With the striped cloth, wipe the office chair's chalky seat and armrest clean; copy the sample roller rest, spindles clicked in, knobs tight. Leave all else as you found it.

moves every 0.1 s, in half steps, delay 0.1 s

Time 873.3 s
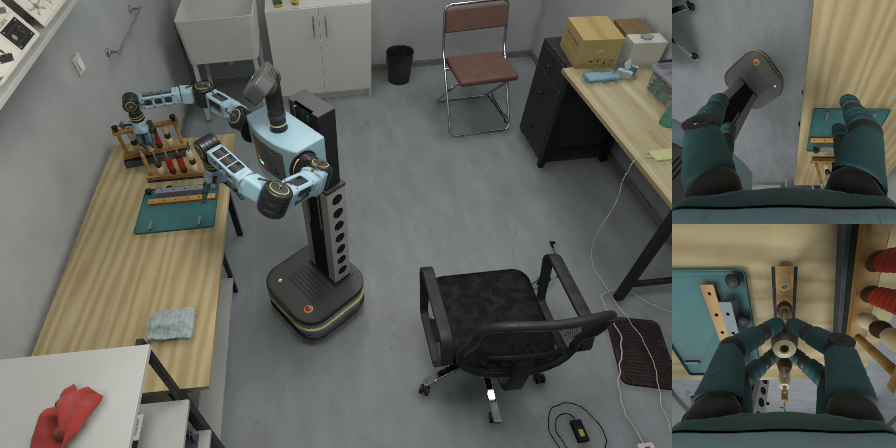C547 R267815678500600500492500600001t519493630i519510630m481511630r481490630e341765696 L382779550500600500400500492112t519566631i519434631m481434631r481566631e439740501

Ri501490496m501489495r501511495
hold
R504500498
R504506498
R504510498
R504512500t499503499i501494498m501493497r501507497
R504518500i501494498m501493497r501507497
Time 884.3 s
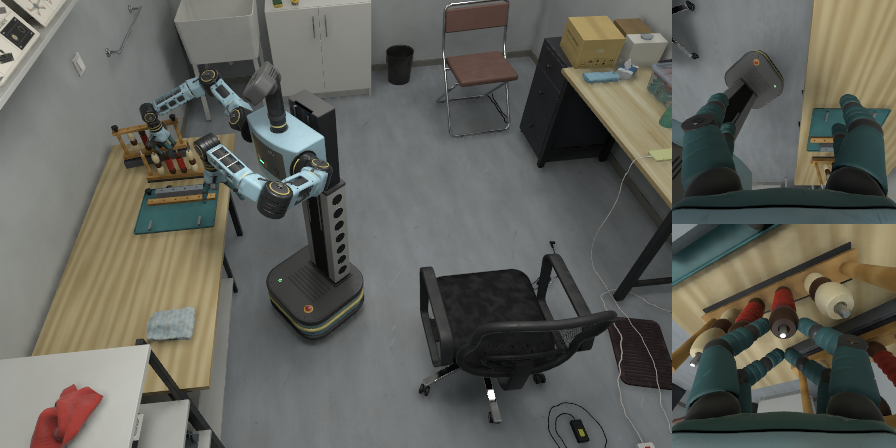C547 R282830683503600508404500529025t519479631i519521631m481508627r481493627e351755703 L382779550500600500400500492112t519566631i519434631m481434631r481566631e439740502

hold
Rt500507498i500489497
Rt500502499i500496499m500499500r500500501
Rt500499500i500501500m500501500r500499500
Rt500497500i500503500m500503500r500497500
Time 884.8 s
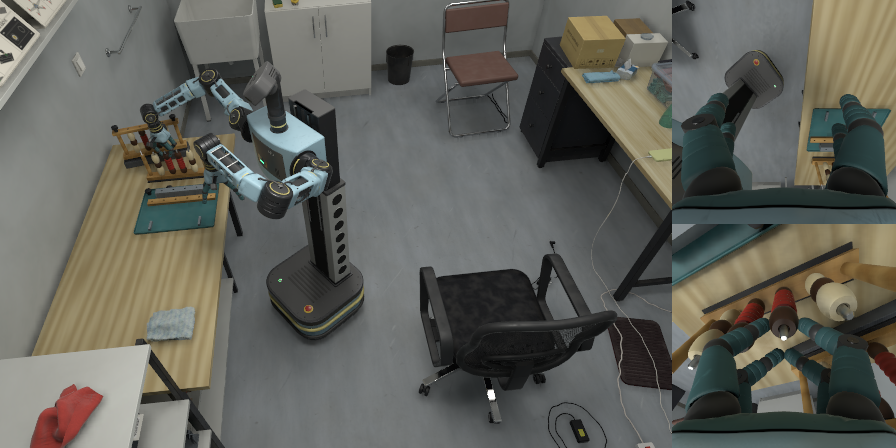C547 R282830683503600508404500529027t519478631i519522631m481508627r481493627e351755703 L382779550500600500400500492112t519566631i519434631m481434631r481566631e439740502

Rt500495500i500505500m500506500r500495500
Rt500494500i500507500m500513502r500487502
Rt500497500i500503500m500514503r500486503
Rm500512503r500487503
R502494500t500501500i500499500
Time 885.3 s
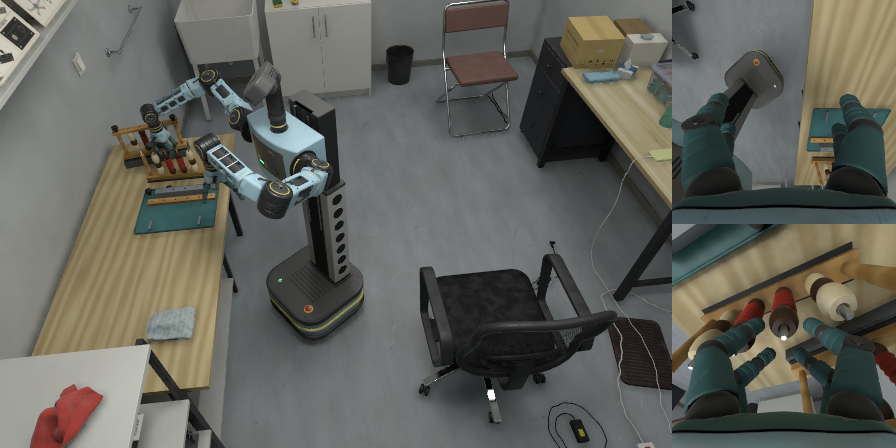C547 R282830683503600508404500529039t519473631i519528631m481522630r481479630e351755703 L382779550500600500400500492112t519566631i519434631m481434631r481566631e439740502

R502478500m500504501r500495501
R502458500r500497501e506502504
R502434498m500502501
R504422498
R504440500
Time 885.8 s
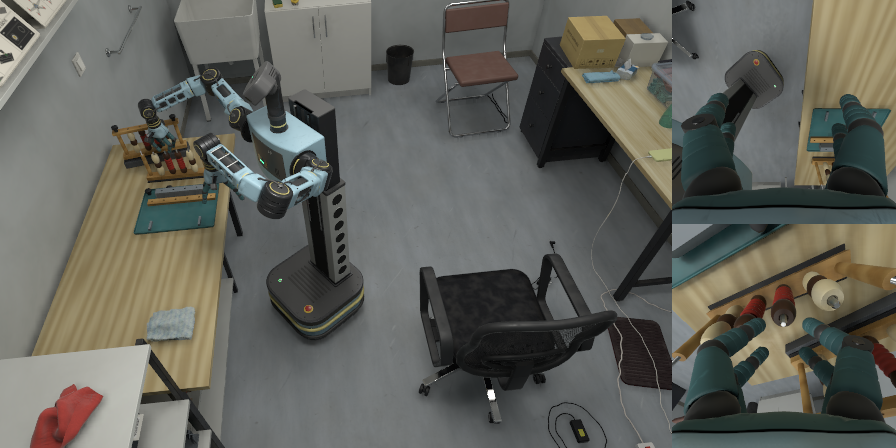C547 R282820683502600508404500529037t519474631i519527631m481526631r481474631e353755704 L382779550500600500400500492112t519566631i519434631m481434631r481566631e439740502

hold
R502490500
hold
hold
R509498483500510500500t500494500i500506500m500506500r500494500
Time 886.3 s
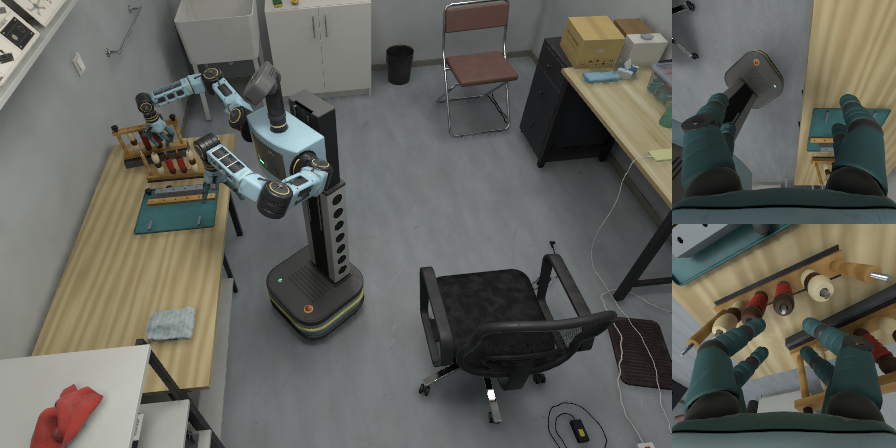C547 R282816683503600508404500529037t519474631i519527631m481527631r481474631e353754704 L382779550500600500400500492112t519566631i519434631m481434631r481566631e439740502

R515498463498520502500t500482500i500518500m500518500r500482500
R521498442498530502500t500471500i500529500m500529500r500471500
R526498428498536502500t500475500i500527500m500527500r500473500
R529498420498540502500t500484499m500518499
R529500418496542502500
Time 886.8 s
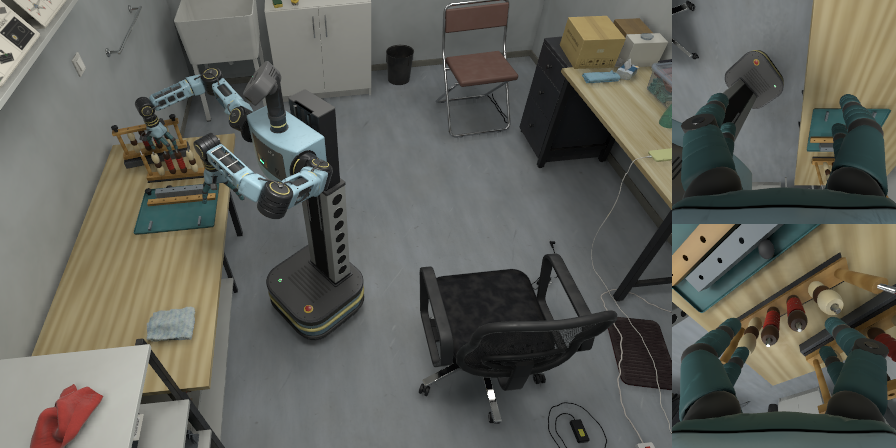C547 R286816671503600507413499549096t519443631i519556632m481556632r481444632e352755703 L382779550500600500400500492112t519566631i519434631m481434631r481566631e439740502

R529504418496542502500
R529510420496542502500t500499500
R528516424496542502500
R528524426496542502500
R526534430498542502500
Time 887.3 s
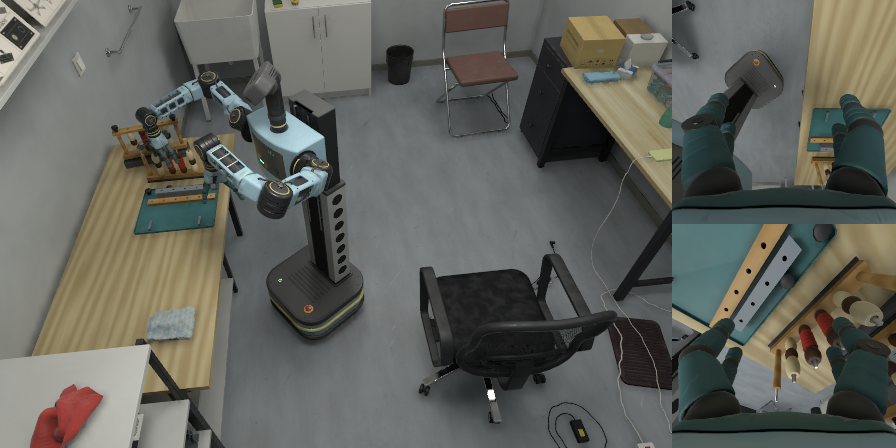C547 R292819653503600504434499575102t519441631i519559631m481559631r481441631e348758701 L382779550500600500400500492112t519566631i519434631m481434631r481566631e439740502

R525544434498542502500
R523550436498542504500
R523554436498542504500
R523554436498542504500
R523554438498542504500
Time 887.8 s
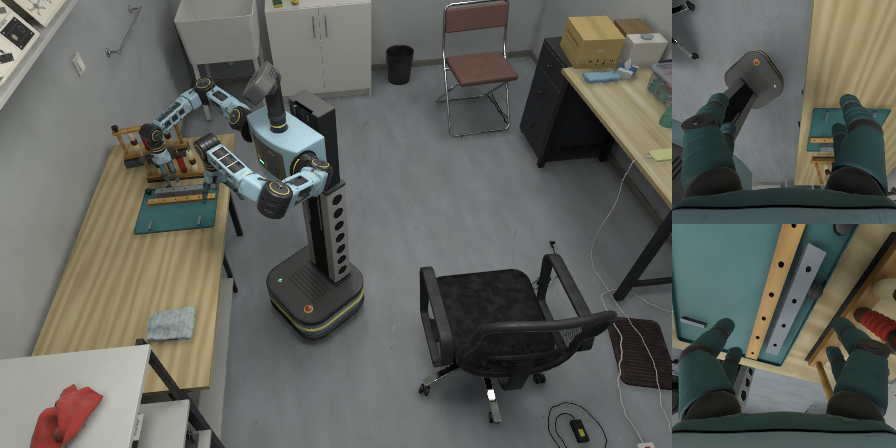C547 R296830639502600502461499592102t519441631i519559631m481559631r481441631e343764697 L382779550500600500400500492112t519566631i519434631m481434631r481566631e439740502

R523556438498542504500
R523554440498540504500
R520544447498534504500
R515534459498528502500
R512520477
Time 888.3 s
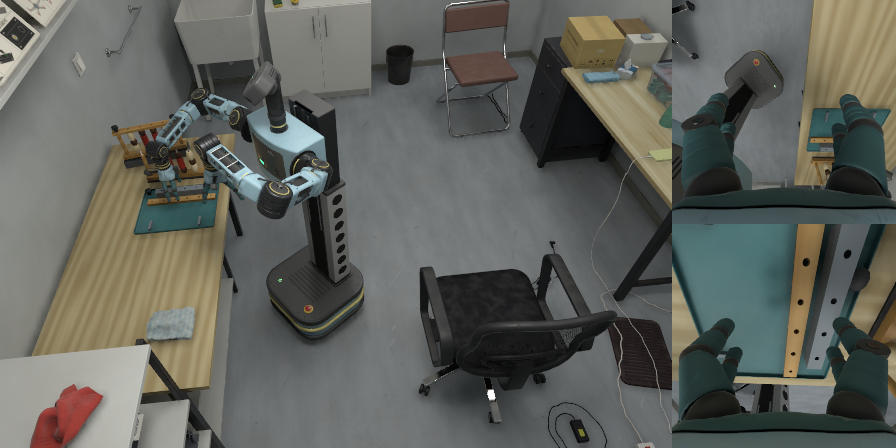C547 R300842626500600501488500599102t519441631i519559631m481559631r481441631e338773692 L382779550500600500400500492112t519566631i519434631m481434631r481566631e439740502

R507508491
hold
hold
R502522496
R503544492
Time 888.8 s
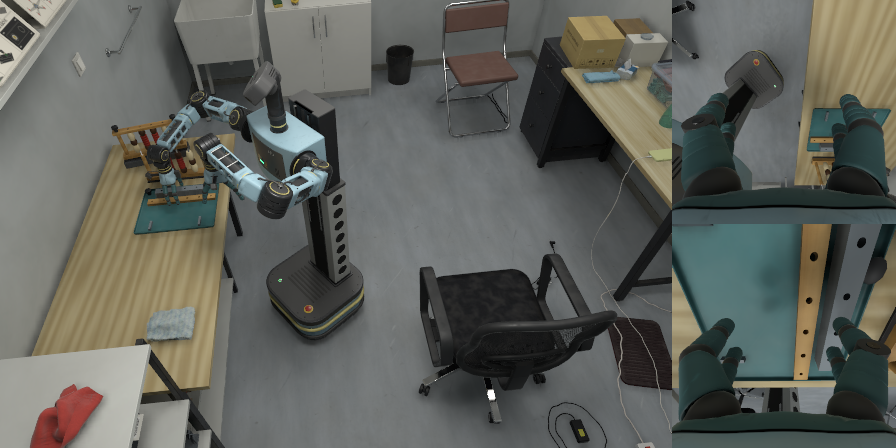C547 R301844625500600500492500600102t519441631i519559631m481559631r481441631e337774691 L382779550500600500400500492112t519566631i519434631m481434631r481566631e439740502

R503558492
R502556498500500502500
R502546502
R504534502
R504524500
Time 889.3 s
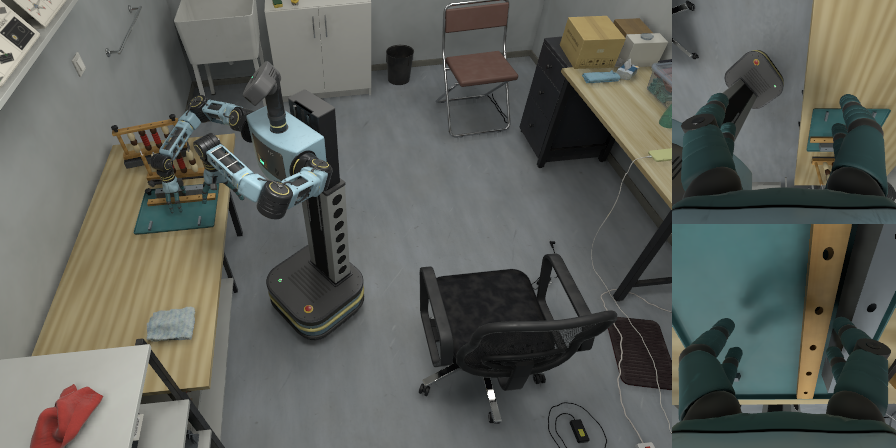C547 R301855624500600500492500600102t519441631i519559631m481559631r481441631e336779689 L382779550500600500400500492112t519566631i519434631m481434631r481566631e439740502

R502516500
R502510500
hold
hold
hold
hold
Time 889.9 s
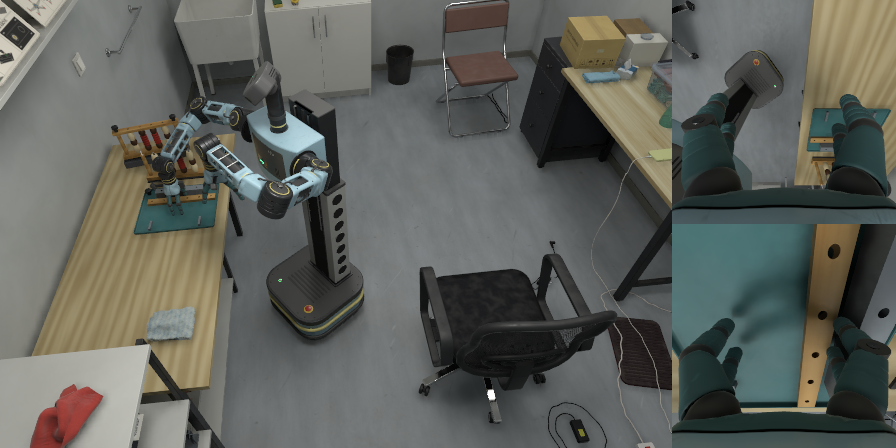C547 R301858625500600500492500600102t519441631i519559631m481559631r481441631e336780688 L382779550500600500400500492112t519566631i519434631m481434631r481566631e439740502

Rt500507500i500494500m500494500r500505500
Rt500513500i500488500m500488500r500511500
Rt500512500m500488500r500511500
Rt500512500i500488500m500488500r500511500
Rt500512500i500488500m500499500r500511500
Rt500512500i500502500m500501500r500511499
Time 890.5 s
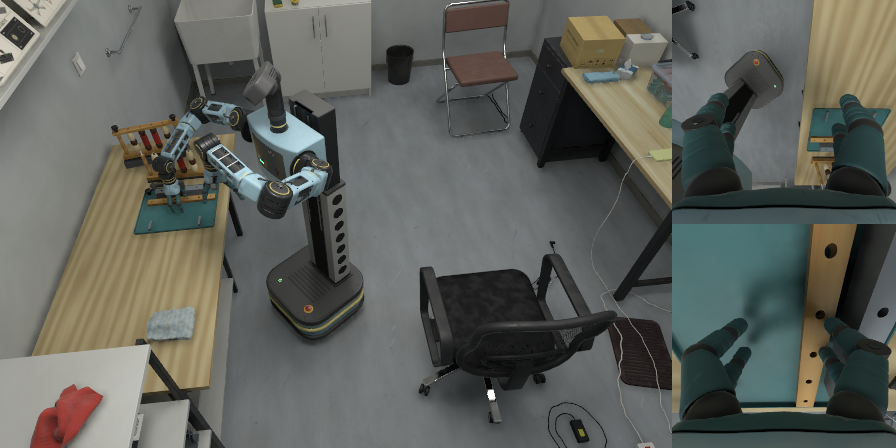C547 R301858625500600500492500600073t519458631i519547631m481548631r481455632e336780688 L382779550500600500400500492112t519566631i519434631m481434631r481566631e439740502

Rt500512500r500511499
Rt500505500i500504500r500511500
Rt500505500r500505500
Rr500505500
Ri500495501m500495501r500503500
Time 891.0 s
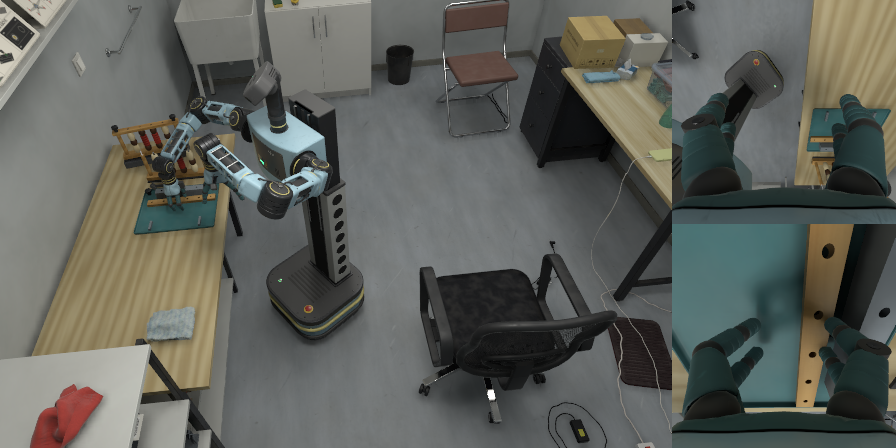C547 R301858624500600500492500600064t519470631i519550631m481550631r481467631e336780688 L382779550500600500400500492112t519566631i519434631m481434631r481566631e439740502

Rt500509498i500483500m500482500r500515497
Rt500517496i500470498m500469498r500526493
Rt500521493i500464494m500462493r500531488
Rt500514495m500472494r500521491
Rt500485504i500502501m500502501r500481506
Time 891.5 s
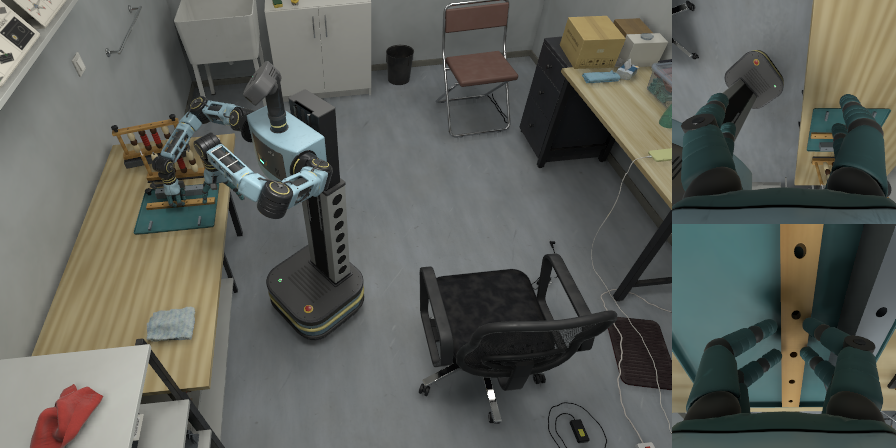C547 R301858625500600500492500600011t519491625i519518628m481516628r481497622e336780688 L382779550500600500400500492112t519566631i519434631m481434631r481566631e439740502

Rr500474509
hold
Ri500511502m500509502
Ri500504500m500504500
hold
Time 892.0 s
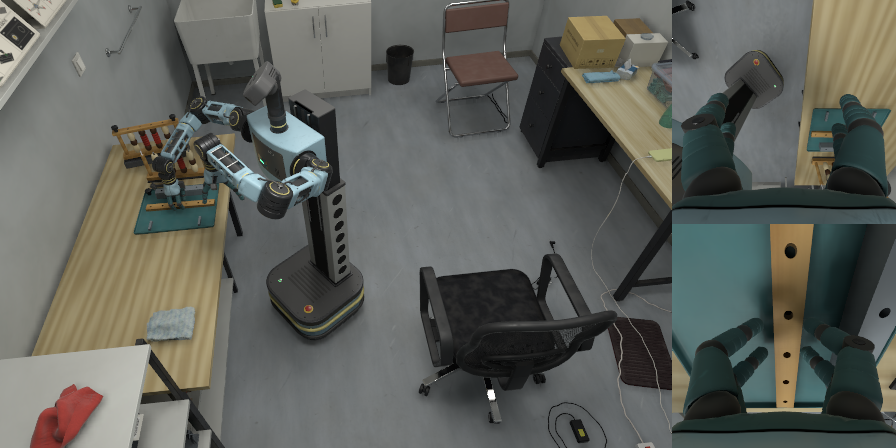C547 R301858625500600500492500600042t519471631i519530631m481529631r481472631e336780688 L382779550500600500400500492112t519566631i519434631m481434631r481566631e439740502

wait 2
R502502504500502500500
R502506506500504500500
R503510506
R504512504
hold
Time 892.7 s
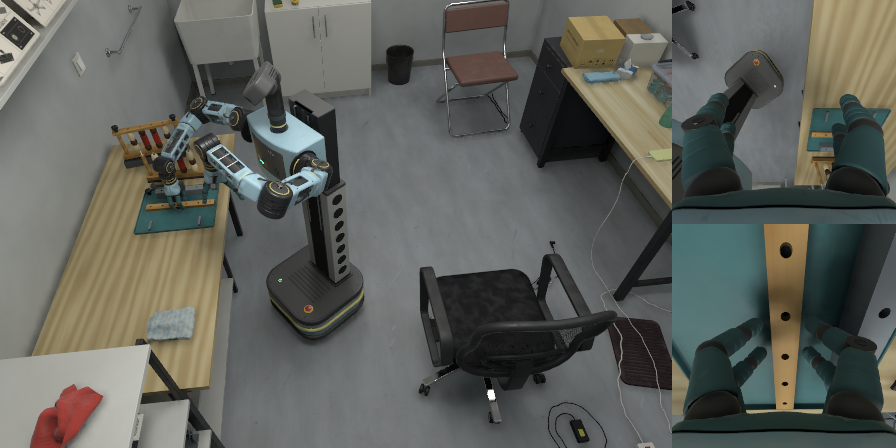C547 R301859625500600500493500600042t519471631i519530631m481529631r481471631e337780689 L382779550500600500400500492112t519566631i519434631m481434631r481566631e439740502

R502504500
hold
hold
hold
Rt500505500i500495500m500495500r500505500
hold
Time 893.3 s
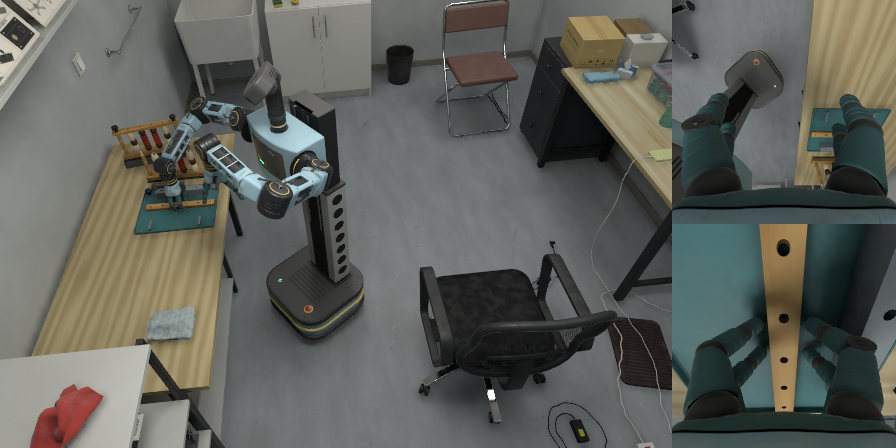C547 R301860626500600500493500600041t519472631i519529631m481529631r481472631e337780689 L382779550500600500400500492112t519566631i519434631m481434631r481566631e439740502

Rt500505500r500505500
Rt500505500i500495500m500495500r500505500
Rt500505500i500495500m500495500r500505500
Rt500505500r500505500
Rt500504499i500495499m500495499r500506499
Rt500512496i500482494m500482494r500518494
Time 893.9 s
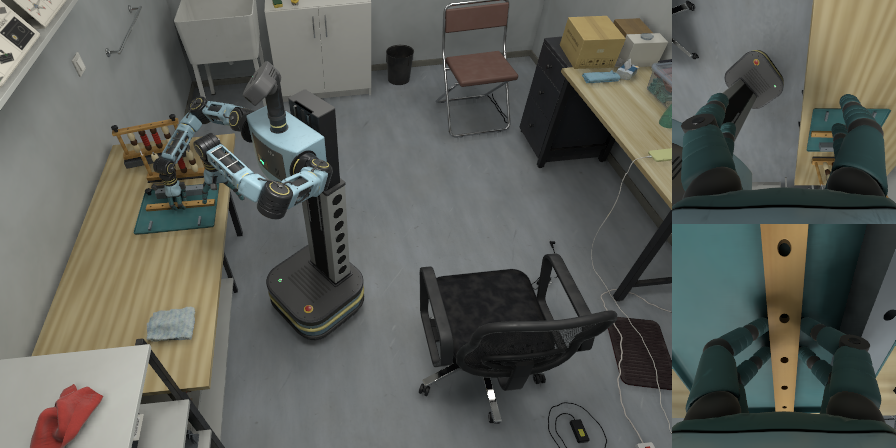C547 R301860625500600500493500600027t519480631i519523631m481522631r481479631e337780688 L382779550500600500400500492112t519566631i519434631m481434631r481566631e439740502

Rt500519492i500471487m500471487r500528487
Rt500521491i500468485m500468485r500531485
R502494498r500530485
R502478498
R502458502
R496434524
R490416547
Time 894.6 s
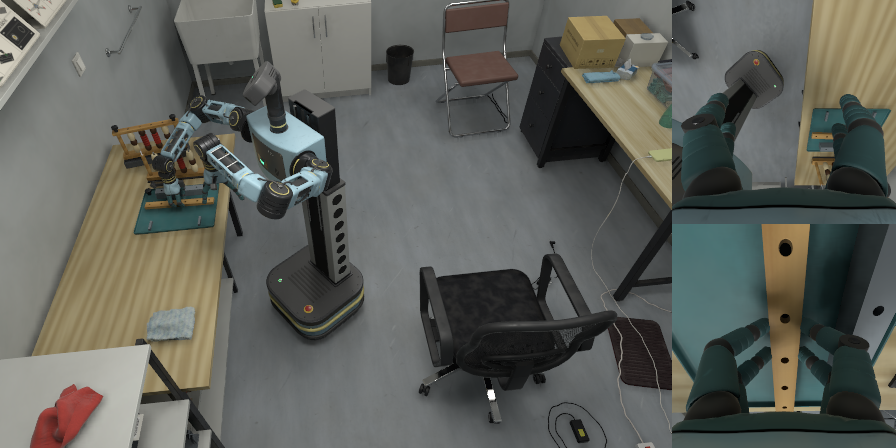C547 R300854626500600500493500600025t519480631i519522631m481522631r481480631e337777690 L382779550500600500400500492112t519566631i519434631m481434631r481566631e439740502

R484410573
R479412587
R476414594
R474416598e545438536
R476416598
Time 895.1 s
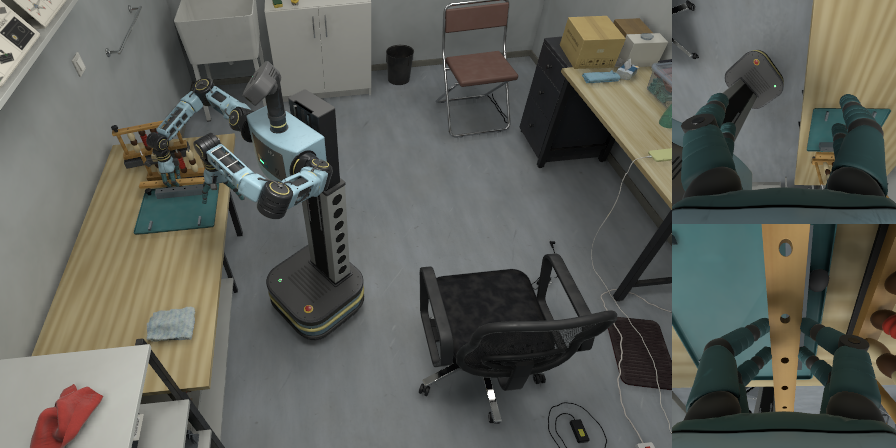C547 R295836645500600500493500600025t519481631i519522631m481522631r481480631e346760699 L382779550500600500400500492112t519566631i519434631m481434631r481566631e439740502

R476418598500498500500
R476418600
R476420596
R481432581
R487448561
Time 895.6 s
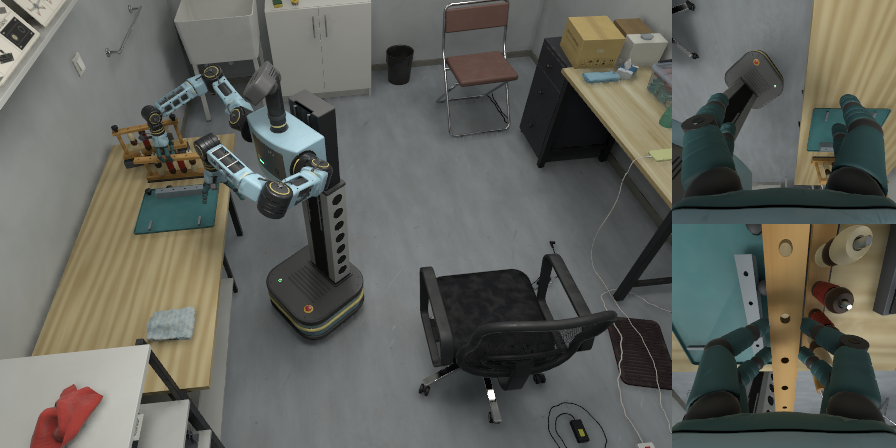C547 R290819666500600499492501600025t519481631i519522631m481522631r481480631e355751705 L382779550500600500400500492112t519566631i519434631m481434631r481566631e439740502

R493468536
hold
R502494504
hold
R504496500500500500500
hold
R502498502
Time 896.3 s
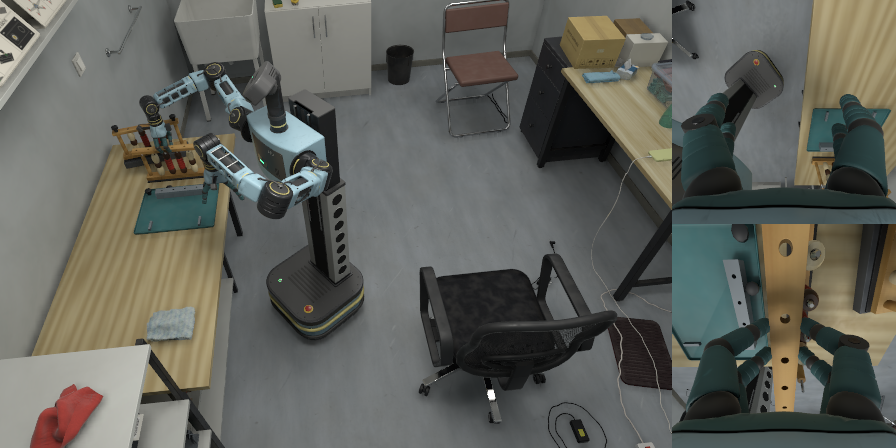C547 R289815670500600500492500600025t519481631i519522631m481522631r481480631e357750705 L382779550500600500400500492112t519566631i519434631m481434631r481566631e439740502

R501500514
R500502526
R499502536
R501504538
R501506532500498498500
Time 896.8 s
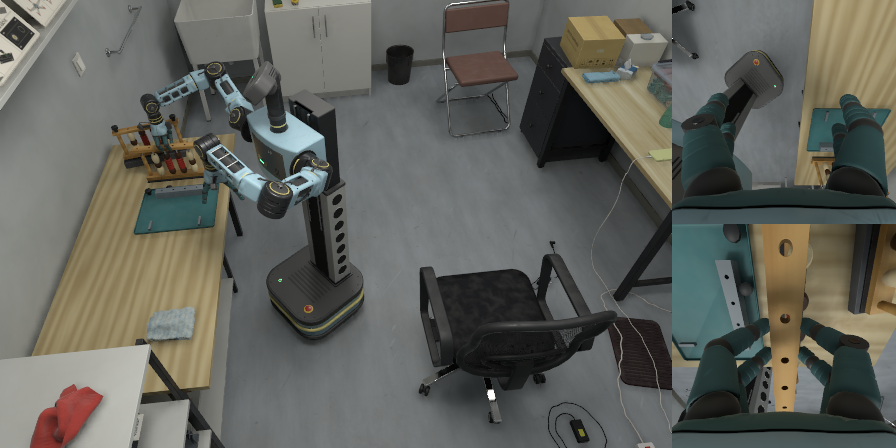C547 R288816676500600499492501600025t519481631i519522631m481522631r481480631e358749706 L382779550500600500400500492112t519566631i519434631m481434631r481566631e439740502

R500508524
R501506514
hold
hold
hold
hold
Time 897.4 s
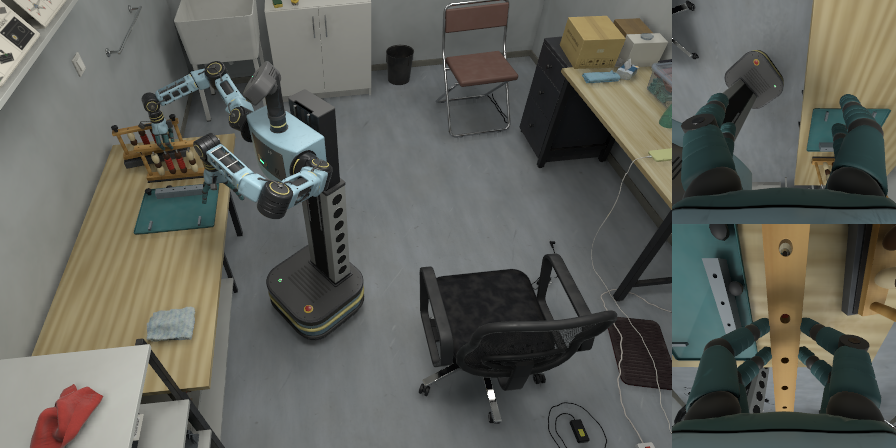C547 R288817679501600499491501600025t519481631i519522631m481522631r481480631e358749706 L382779550500600500400500492112t519566631i519434631m481434631r481566631e439740501

hold
R502500500
R504506500
R504510500
R504510498
R502510498
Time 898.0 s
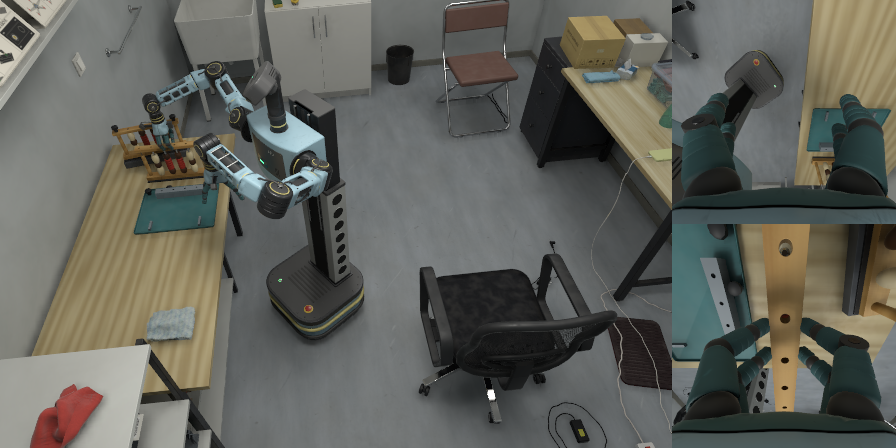C547 R288819679501600499491501600025t519481631i519522631m481522631r481480631e358749706 L382779550500600500400500492112t519566631i519434631m481434631r481566631e439740502

R502510498
R502512500
R504512500
R504510500
R504510500t500519492i500468484
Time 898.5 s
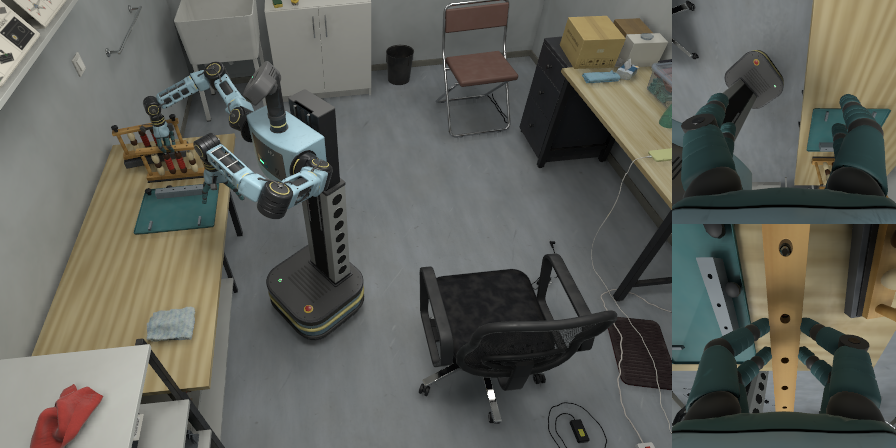C547 R288822679501600500491501600025t519481631i519522631m481522631r481480631e358750705 L382779550500600500400500492112t519566631i519434631m481434631r481566631e439740501

R502510500
R502512498
R502512498
R504512500
R504508500
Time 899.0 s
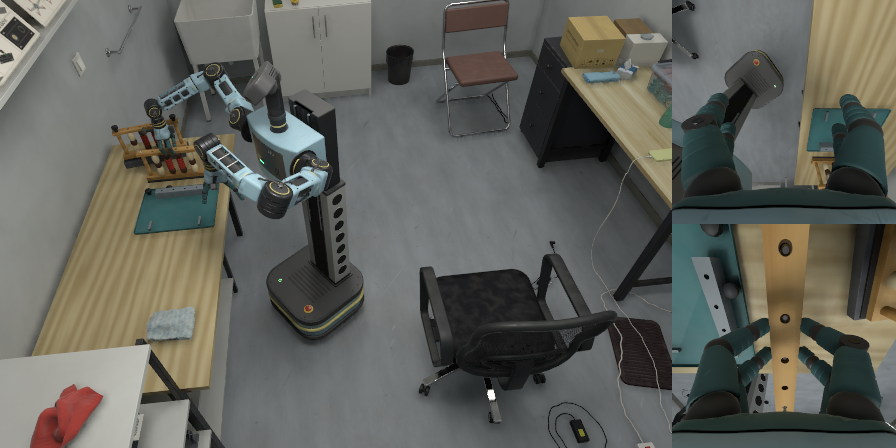C547 R288825679501600499491501600025t519480631i519522631m481522631r481480631e357750705 L382779550500600500400500492112t519566631i519434631m481434631r481566631e439740501

hold
R502498500
hold
hold
hold
hold
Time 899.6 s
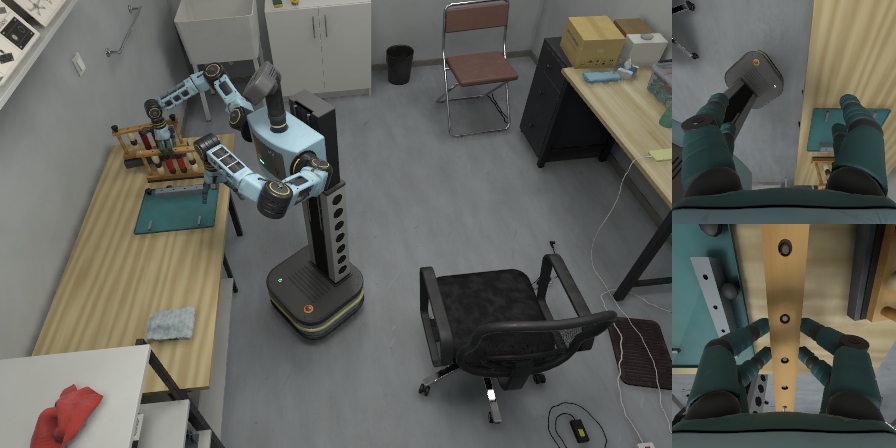C547 R288825679501600500491501600028t519479631i519523631m481523631r481478631e357750705 L382779550500600500400500492112t519566631i519434631m481434631r481566631e439740502

hold
Rt500510497i500483494m500483494r500516494
Rt501500500i500500499m500499500r500499500
Rt500498500i500502500m500502500r500498500
Rt500496500i500504500m500504500r500496500
Rt500493500i500506500m500507500r500493500
Rt500493500i500507500r500493500
Ri500503500m500503500r500496500
Rt500498500
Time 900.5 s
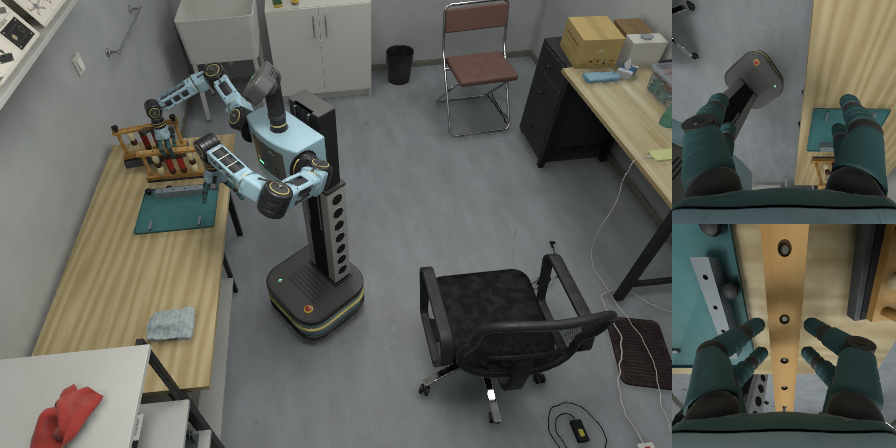C547 R288825679501600499491501600042t519471631i519530631m481529631r481471631e357750705 L382779550500600500400500492112t519566631i519434631m481434631r481566631e439740502

R504488500
R504474500
R500454496500498502500
R497436492500494500500
R484440479500484500500
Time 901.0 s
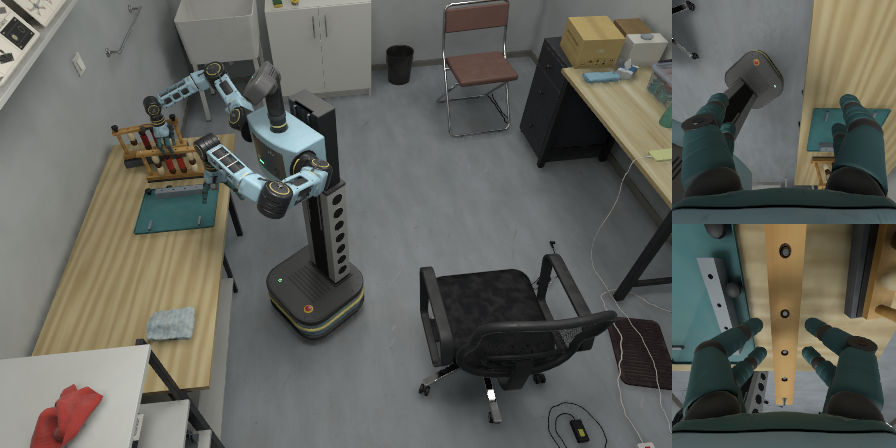C547 R287818679500600500490501600042t519471631i519529631m481529631r481471631e358749705 L382779550500600500400500492112t519566631i519434631m481434631r481566631e439740502

R469462465500472500500
R458486452500464500500
R452500448500460500500
R452506448502458502500
R454510448502456502500
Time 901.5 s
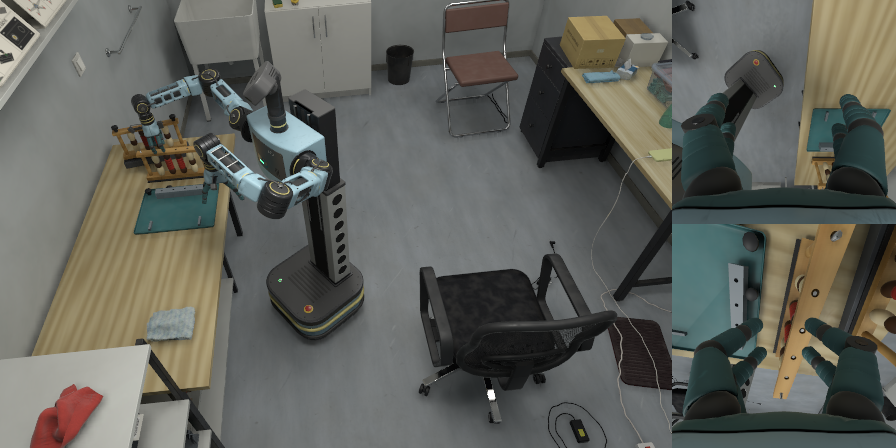C547 R278814669501600500465500594042t519471631i519529631m481529631r481471631e348757701 L382779550500600500400500492112t519566631i519434631m481434631r481566631e439740502

R456516450500456502500
R456524450500456502500
R456530452500458502500
R458536452500456502500
R461540457500456502500
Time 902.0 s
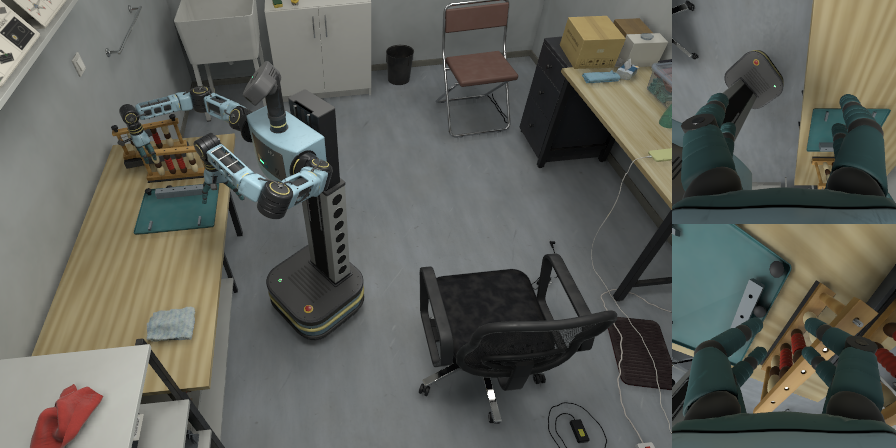C547 R267820659501600500436501577042t519471631i519529631m481529631r481471631e337771690 L382779550500600500400500492112t519566631i519434631m481434631r481566631e439740502

R467544459502458502500
R473560468502466504500
R480584476
R487594487
R494586496500498502500
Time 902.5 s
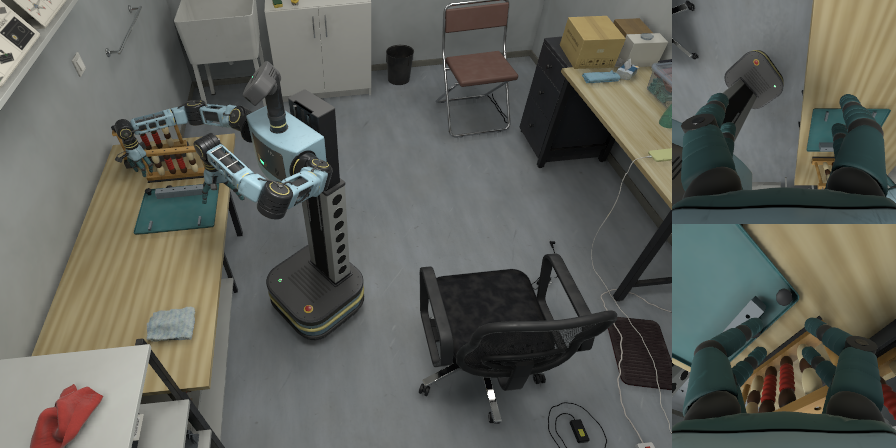C547 R261835652500600500421500561042t519471631i519529631m481529631r481471631e332780681 L382779550500600500400500492112t519566631i519434631m481434631r481566631e439740502

R500560500
R502532500
R504510500
hold
hold
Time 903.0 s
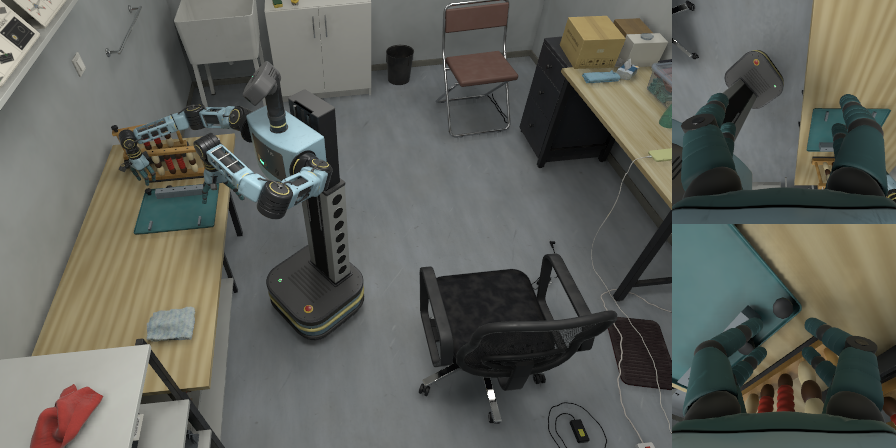C547 R261843652500600500421500561042t519471631i519529631m481529631r481471631e332783681 L382779550500600500400500492112t519566631i519434631m481434631r481566631e439740501

hold
R504506500t500502500i500497500m500497500r500504500
R504514498t500509498i500487497m500486497r500514497
R504520498500498500500t500503500i500496500m500495499r500505499
R504526498t500511498i500485497m500484496r500516496
R504542500t500498501i500504501m500505501r500494501
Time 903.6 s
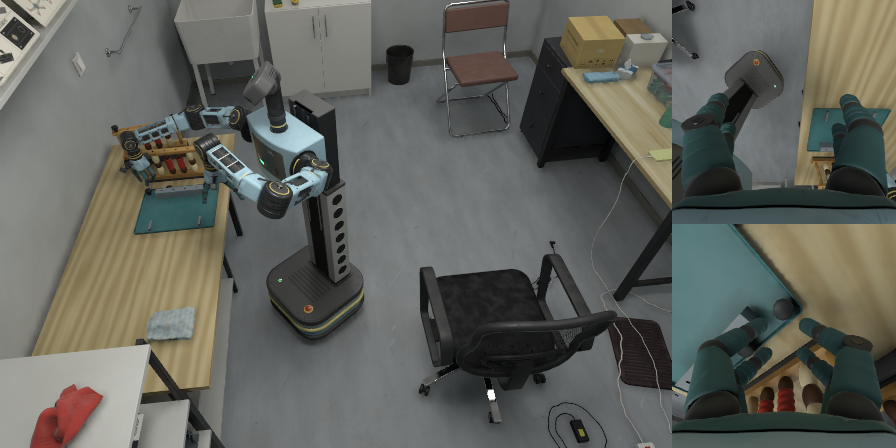C547 R261846652500600500420500561030t519476630i519522630m481521630r481479630e332784680 L382779550500600500400500492112t519566631i519434631m481434631r481566631e439740502

R504558500i500505502
R502558500i500508502m500509502
R502546500
R504526500
R504510500
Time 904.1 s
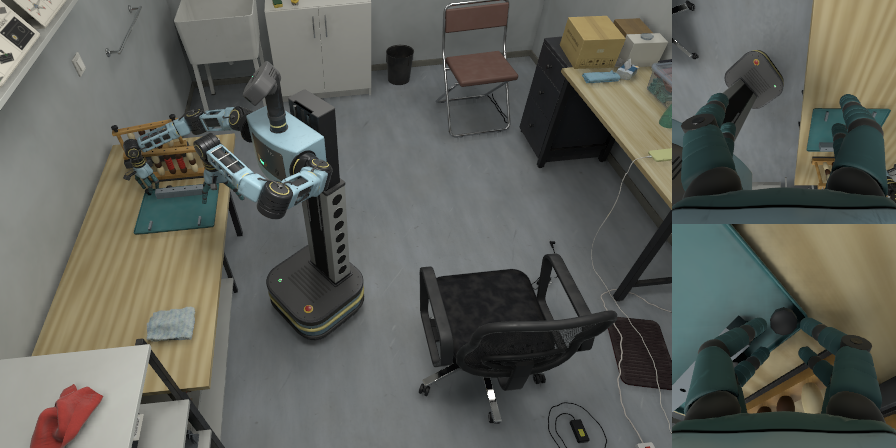C547 R261857652500600500420500560034t519475631i519525631m481525631r481474631e332788678 L382779550500600500400500492112t519566631i519434631m481434631r481566631e439740502

hold
hold
hold
Rt500504500i500495500m500496500r500510500
hold
Rt500505500i500495500m500496500r500504500
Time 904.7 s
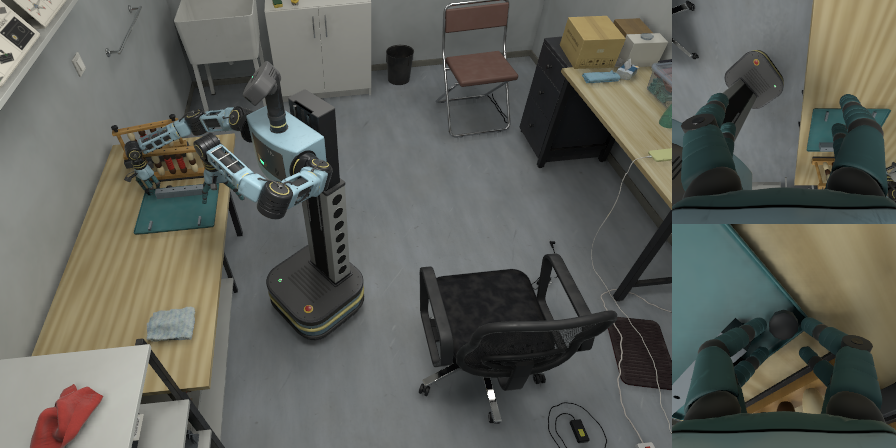C547 R261858652500600500420500560031t519476631i519524631m481524631r481478631e332788678 L382779550500600500400500492112t519566631i519434631m481434631r481566631e439740502

Rt500505500i500495500m500496500r500504500
Rt500499500i500500499m500496500
Ri500500499m500496501
Rt500502499i500497499m500499500r500501500
Rt500507498i500491498m500495498r500505498
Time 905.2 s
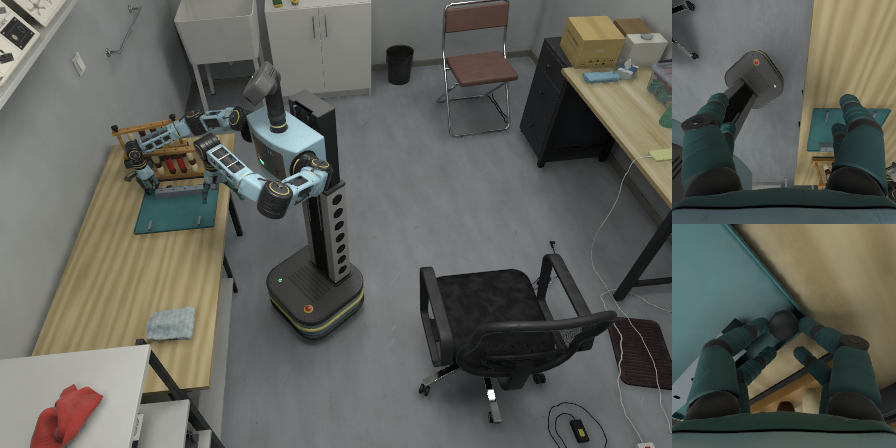C547 R261858652500600500420500560028t519477631i519522631m481518631r481484631e332788678 L382779550500600500400500492112t519566631i519434631m481434631r481566631e439740502

Rt500510497i500487496m500491496r500510496
Rt500510498i500485496m500490496r500511496
R504488500
R504472500
R502444500r500501500
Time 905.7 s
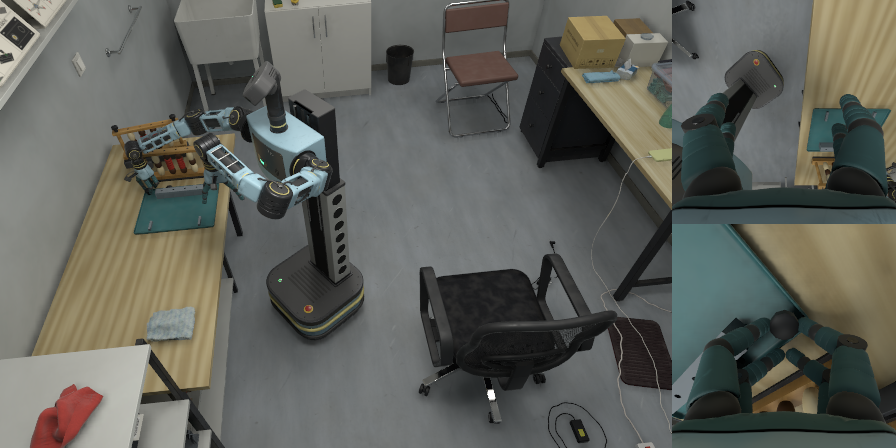C547 R261856652500600500420500560025t519480631i519521631m481509627r481494627e332787678 L382779550500600500400500492112t519566631i519434631m481434631r481566631e439740502

R502414500i500485495
R504392498
R504380500
R503378506
R503378514
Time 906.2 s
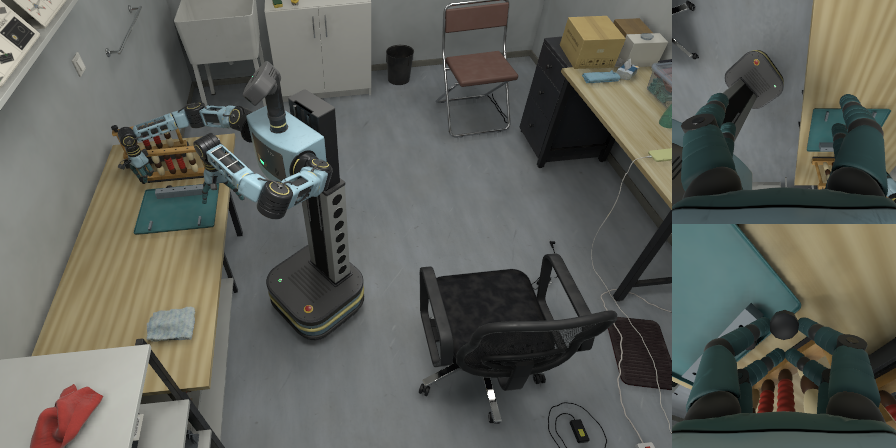C547 R261834652499600500420500560025t519480631i519521631m481509627r481494627e332780682 L382779550500600500400500492112t519566631i519434631m481434631r481566631e439740502

R501388534500498500500
R497402558500492500500
R495418582500488500500
R494434598500488498500
R493446608502488498500
